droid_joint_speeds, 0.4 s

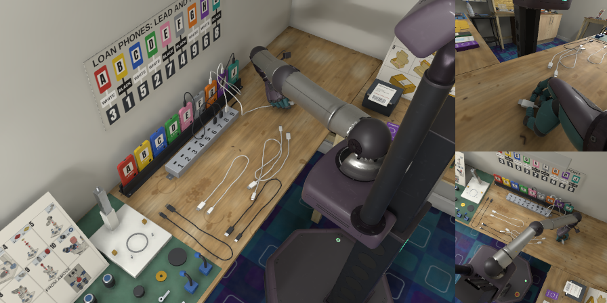R joints 13 96 -49 27 -145 -111 21, 501 -269 0, -37 -38 -85, -72 70 0, 4, tips 18 33 106, 19 59 108, 6 43 69, -10 40 61, -20 39 55. Torso joints 685. Base. Camera -175 811 1168, 45 -47 -76, -72 -69 0

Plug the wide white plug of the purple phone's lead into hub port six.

[-0.05, -0.12, -0.03, 0.14, -0.02, -0.02, -0.07, 1.00, -0.001, -0.007, 0.004, -0.001, 0.007, 0.005, 0.000, 0.000, -0.009, -0.001, 0.001, -0.006, -0.002, 0.002, -0.005, 0.000, 0.000, 0.000, 0.000]
